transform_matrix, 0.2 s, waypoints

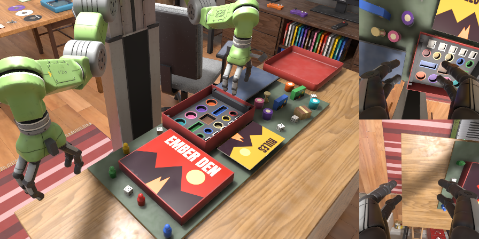R 437 -610 997, 3 -3 -100, -11 99 -3, 86, tips 18 -54 147, 18 48 147, -18 48 147, -18 -48 147. L 437 80 944, 0 0 -100, 22 -98 0, 87, tips 18 55 147, 18 -48 147, -18 -48 147, -18 48 147. Base. Camera 969 -731 1546, -55 54 -63, 70 71 0
right matrix: -0.993 -0.114 0.027 0.437 -0.114 0.993 -0.025 -0.610 -0.024 -0.028 -0.999 0.997; gripper: 0.086; thumb: 0.018 -0.054 0.147; index: 0.018 0.048 0.147; middle: -0.018 0.048 0.147; ring: -0.018 -0.048 0.147
left matrix: 0.976 0.219 0.000 0.437 0.219 -0.976 -0.005 0.080 -0.001 0.005 -1.000 0.944; gripper: 0.087; thumb: 0.018 0.055 0.147; index: 0.018 -0.048 0.147; middle: -0.018 -0.048 0.147; ring: -0.018 0.048 0.147
base: 0.000 0.000 0.000

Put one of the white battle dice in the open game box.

right matrix: -0.985 -0.173 0.026 0.428 -0.173 0.984 -0.032 -0.578 -0.020 -0.036 -0.999 0.990; gripper: 0.070; thumb: 0.018 -0.046 0.147; index: 0.018 0.036 0.147; middle: -0.018 0.036 0.147; ring: -0.018 -0.036 0.147
left matrix: 0.950 0.311 0.006 0.460 0.311 -0.950 0.001 0.088 0.006 0.001 -1.000 0.938; gripper: 0.071; thumb: 0.018 0.047 0.147; index: 0.018 -0.037 0.147; middle: -0.018 -0.037 0.147; ring: -0.018 0.037 0.147
